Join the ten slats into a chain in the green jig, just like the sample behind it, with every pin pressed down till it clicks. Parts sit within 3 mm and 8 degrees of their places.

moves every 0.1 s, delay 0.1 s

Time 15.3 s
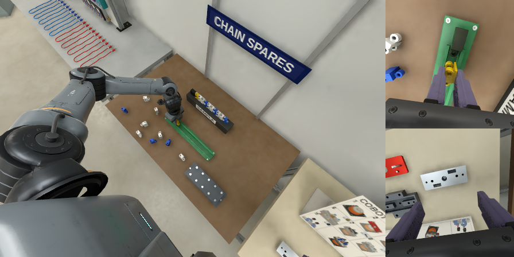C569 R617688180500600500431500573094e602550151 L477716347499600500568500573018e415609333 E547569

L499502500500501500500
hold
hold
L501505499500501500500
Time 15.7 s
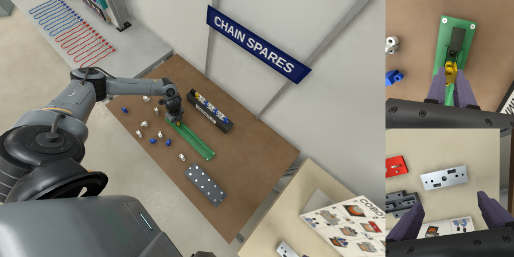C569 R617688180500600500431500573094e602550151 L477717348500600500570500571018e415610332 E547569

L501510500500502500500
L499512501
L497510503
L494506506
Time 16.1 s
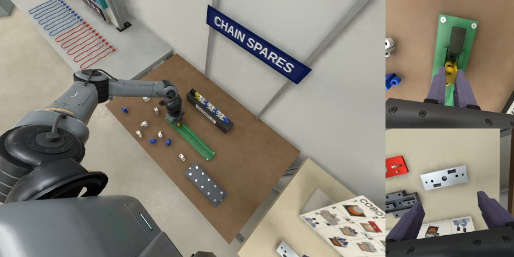C569 R617688180500600500431500573094e602550151 L477721348500600500571500570018e416611332 E547569

L492501508
L491500509
L493500508
L496500504
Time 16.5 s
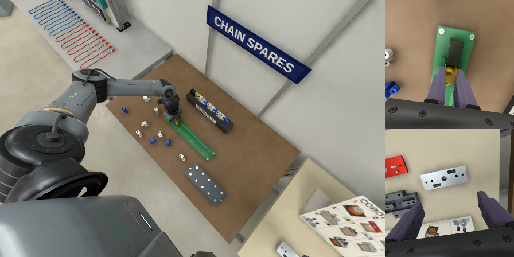C569 R617688180500600500431500573094e602550151 L473722351500600500571500570018e415611332 E547569

L499500502499500500512
hold
L500500500500500500500
hold
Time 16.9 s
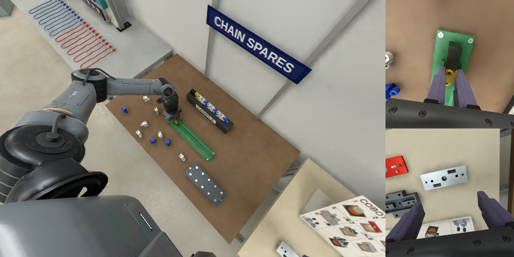C569 R617688180500600500431500573094e602550151 L473722352500600499571501570023e415610332 E547569

hold
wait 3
L501493499
L502487496
L507485487
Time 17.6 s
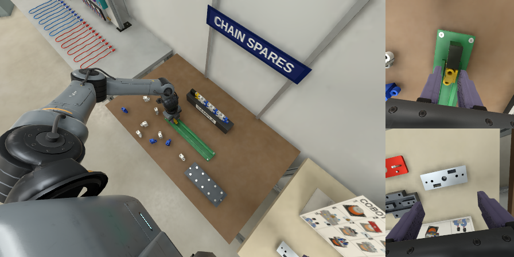C569 R617688180500600500431500573094e602550151 L473721351500600500571501570030e415610332 E547569

L512488474e500497502
L520493458
L524498447
L527501441
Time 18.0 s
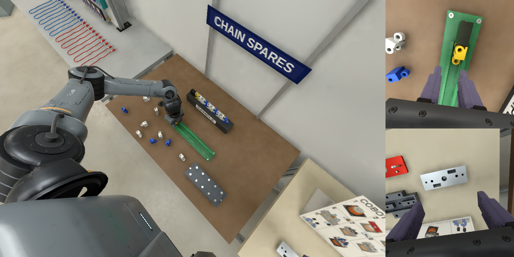C569 R617688180500600500431500573094e602550151 L478716341500600500571500570030e414609333 E547569

L528501440
L529500440
L528500439
L528500440
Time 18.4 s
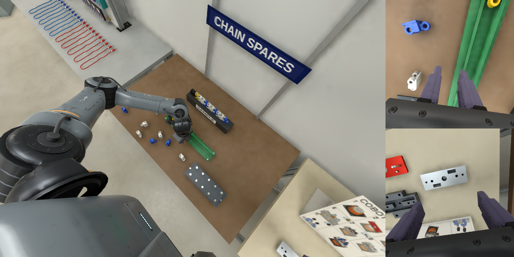C569 R617688180500600500431500573094e602550151 L490716315500600500571500570030e423618329 E547569

L528501441
L526502446
L522503453e533517482
L515503468e525510488
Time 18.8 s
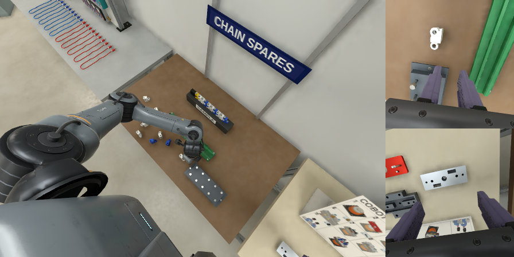C569 R617688180500600500431500573094e602550151 L502716289500600500571500570030e438629321 E547569

L509501482e517503495
L503501493e508499499
hold
R500500500
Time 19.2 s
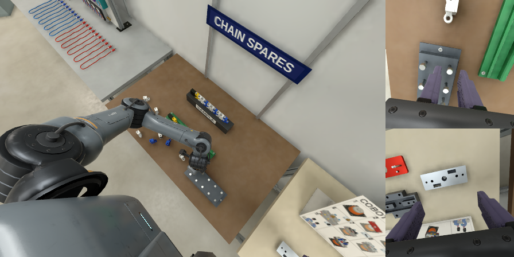C569 R617688180500600500431500573094e602550151 L507717279500600500571500570030e446631318 E547569

hold
hold
L500505500
L500510500
L500510499
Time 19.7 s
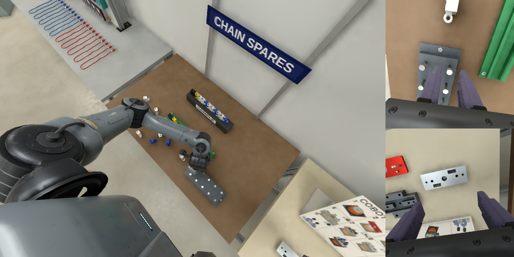C569 R617688180500600500431500573094e602550151 L507718280500600500571500570030e445632317 E547569

L500507499
L500504499
hold
hold
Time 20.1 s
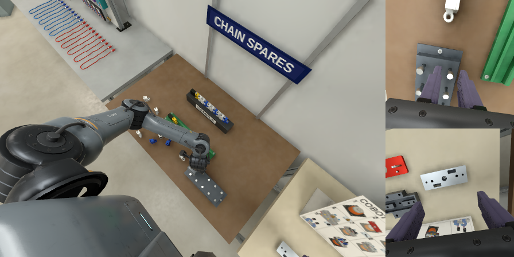C569 R617688180500600500431500573094e602550151 L507721279500600500571500570030e445632317 E547569

L500500501500500500470
hold
hold
hold
hold
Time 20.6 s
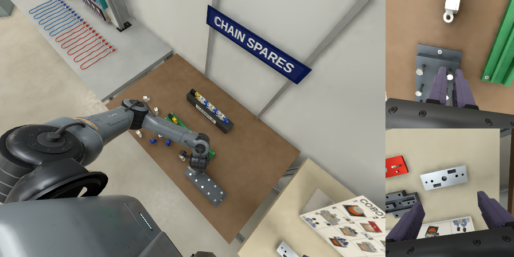C569 R617688180500600500431500573094e602550151 L507722279500600500571500570011e445632317 E547569

hold
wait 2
L500491500
L500481500
L500473501e508488512
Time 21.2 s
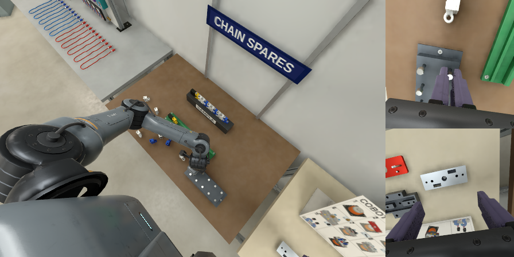C569 R617688180500600500431500573094e602550151 L507720279500600500571500570010e445632317 E547569

L498470504e513479520
L493475516e505473526
L486486528e493469528
L479494542e479464530
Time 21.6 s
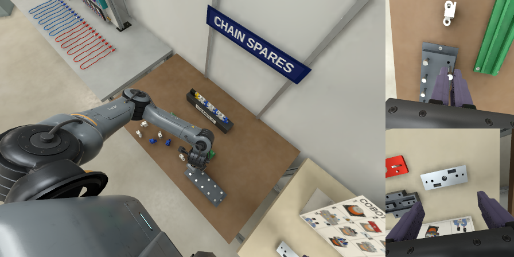C569 R618688180500600500431500573094e602550151 L506708282500600500571500570010e448624325 E547569

L474498553e465467526
L471500559e457472519
L471500560e455476512
L471500561e458479506
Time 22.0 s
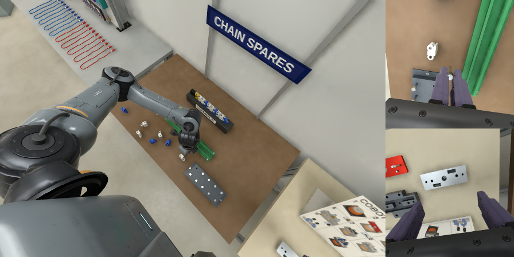C569 R617688180500600500431500573094e602550151 L495707304499600500571501570010e434610336 E547569

L470500561
L470500561
L472501561
L474502556
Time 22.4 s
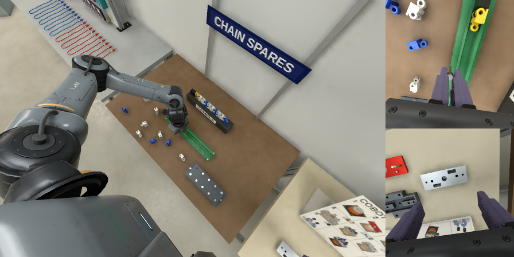C569 R617688180500600500431500573094e602550151 L482707330500600499571501570010e418601338 E547569

L477502548
L484502532
L491502518501500500500
L497501507
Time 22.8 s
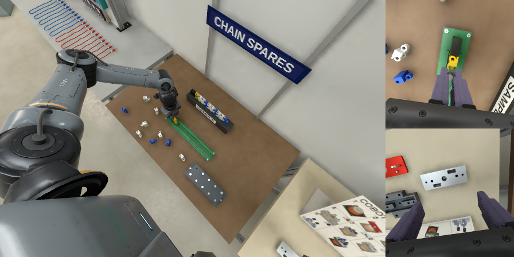C569 R617688180500600500431500573094e602550151 L472708351500600499571501570010e412597338 E547569

L499500502
hold
hold
L500504500499500500500
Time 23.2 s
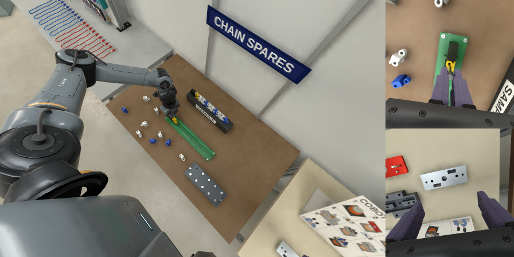C569 R617688180500600500431500573094e602550151 L471708353500600500571500570010e412597338 E547569

L500508500498500499500
L500509499498500499500
L500509499
L500509500
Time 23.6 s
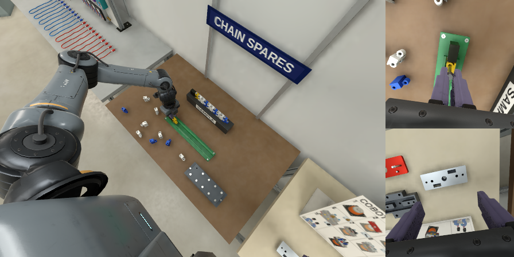C569 R617688180500600500431500573094e602550151 L471711353501600498571501570010e413598338 E547569

L500510500
L499509500
L500506500500500500510
L500504500
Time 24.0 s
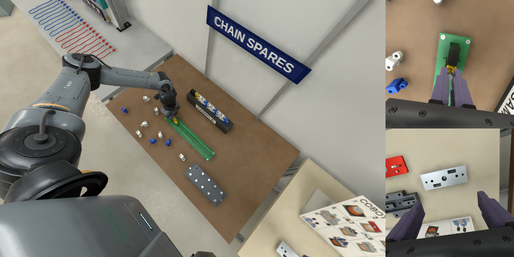C569 R617688180500600500431500573094e602550151 L471715353501600497571501570010e414600337 E547569

hold
hold
hold
hold
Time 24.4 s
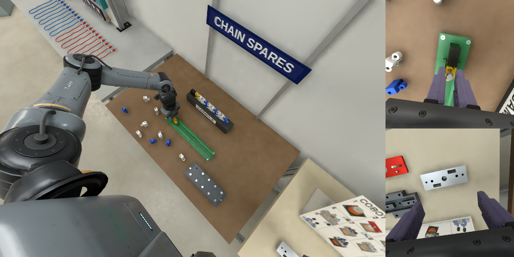C569 R617688180500600500431500573094e602550151 L471716353500600497571501570020e415600337 E547569

L500500500
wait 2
L500494500501500501500
L500488500502500501479
L500491500502500500500
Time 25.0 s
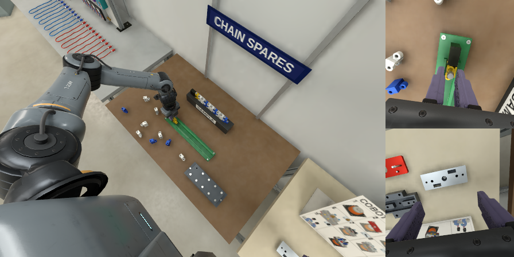C569 R617688180500600500431500573094e602550151 L471714353500600499571501570020e415600337 E547569

hold
hold
hold
hold
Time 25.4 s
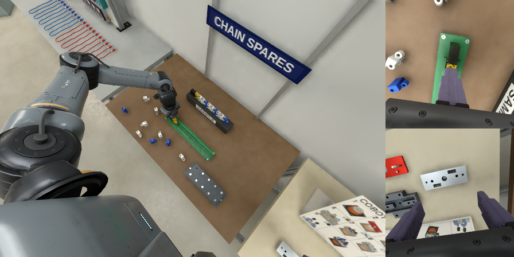C569 R617688180500600500431500573094e602550151 L471713353500600500571500570000e413599337 E547569

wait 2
L500505500
L500511500
L500513500
L500514499
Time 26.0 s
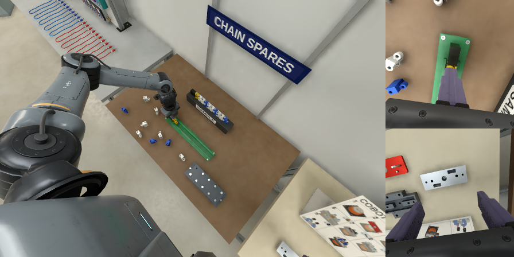C569 R617688180500600500431500573094e602550151 L471714353500600500571500570000e414600337 E547569

L501515499
L500513499
hold
hold
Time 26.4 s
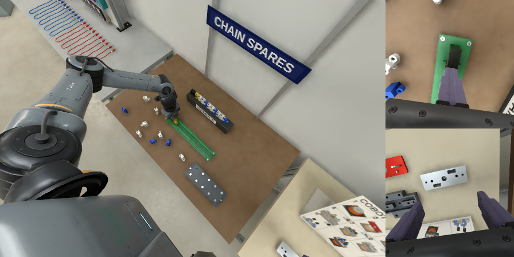C569 R617688180500600500431500573094e602550151 L471718353500600499571501570000e416602337 E547569

hold
L501502499
L500498499500500500538
L500495500
L497493503500501500500
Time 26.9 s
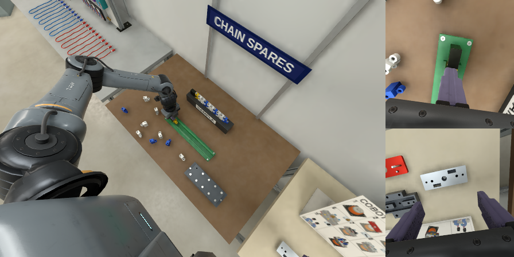C569 R617688180500600500431500573094e602550151 L471718352499600499571501570000e415602337 E547569

L487496509500505500500
L476499514500510500500e488488501
L463501521500514500500
L456502528500517499500
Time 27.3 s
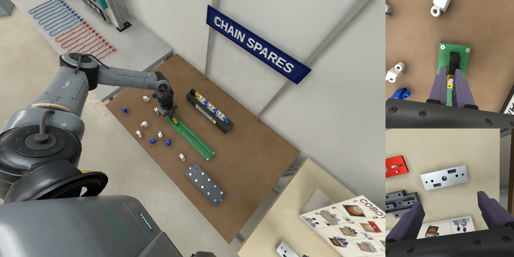C569 R617688180500600500431500573094e602550151 L465716356499600499577501564021e412598337 E547569

L454504528500518499500
L460505525501516500500
L472505517501511500500
L484504509500506500500
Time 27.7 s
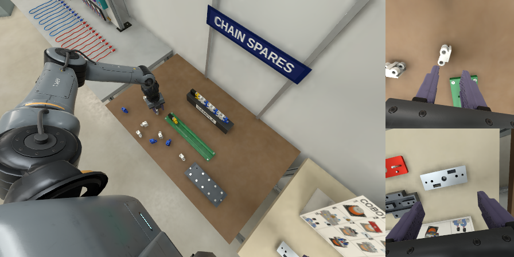C569 R617688180500600500431500573094e602550151 L446717368500600500590500543038e405594336 E547569

L494502504
hold
L500500500
hold
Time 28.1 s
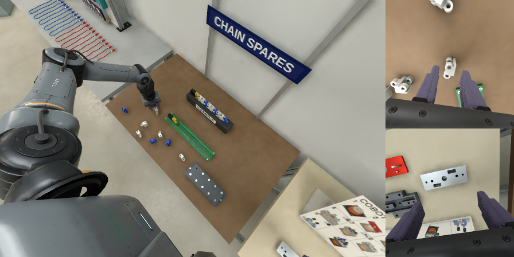C569 R617688180500600500431500573094e602550151 L442718370500600500593500538038e405594336 E547569

L500501500
L501506499500501500500
L501511498
L500512498
L500511500
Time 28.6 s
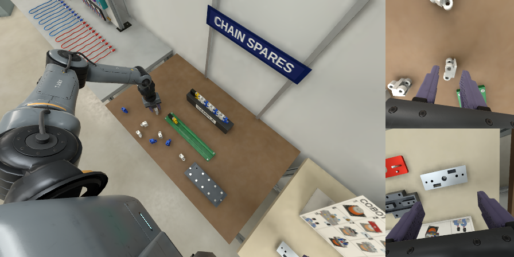C569 R617688180500600500431500573094e602550151 L442722370500600500593500537038e406596336 E547569

L500509500
L500506500
L499503500
hold
